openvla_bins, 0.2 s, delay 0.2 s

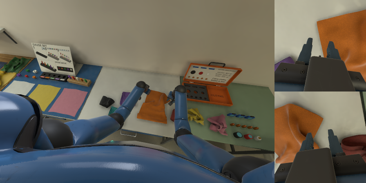R 297 81 923, -2 41 91, 90 40 -16, 39. L 90 1 969, 27 18 95, 76 56 -33, 39. Base. Head 10 58. Camera 1688, 0 -53 -85

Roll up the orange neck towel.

127 126 134 124 140 152 105 133 125 135 126 125 113 105 128 128 128 128 128
